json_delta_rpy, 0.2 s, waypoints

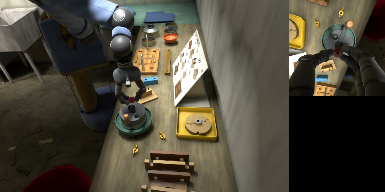R 274 -958 195, 1 0 -100, -99 11 -1, 20, tips 0 -22 176, 15 21 178, -15 21 178. Base. Camera 257 -1622 796, 8 74 -67, 98 -19 -9

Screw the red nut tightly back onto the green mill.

{"arm": {"position": {"x": -7.0, "y": -3.1, "z": -14.7}, "rotation": {"roll": -0.1, "pitch": 0.1, "yaw": 0.1}, "grip": 0.04, "thumb": {"thumb_x": 0.0, "thumb_y": 8.3, "thumb_z": -2.7}, "index": {"index_x": 0.0, "index_y": -7.0, "index_z": -2.0}, "middle": {"middle_x": 0.0, "middle_y": -6.7, "middle_z": -2.0}}, "base": {"forward": -0.2, "left": 0.6, "turn_left": 0.0}}
